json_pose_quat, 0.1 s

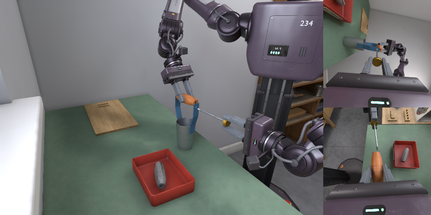R 352 -308 988, 32 52 -79, 85 -52 1, 33. L 456 -142 973, -50 -86 -1, 7 -6 100, 26. Base. Camera 1036 -80 1268, -82 -40 -41, -43 90 -1
{"right": {"position": [0.352, -0.308, 0.988], "rotation": [0.154, -0.825, -0.464, -0.284], "gripper": 0.033}, "left": {"position": [0.456, -0.142, 0.973], "rotation": [0.670, 0.694, -0.153, -0.215], "gripper": 0.026}, "base": [0.000, 0.000, 0.000]}

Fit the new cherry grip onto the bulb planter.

{"right": {"position": [0.353, -0.307, 0.980], "rotation": [0.143, -0.829, -0.468, -0.270], "gripper": 0.000}, "left": {"gripper": 0.000}}
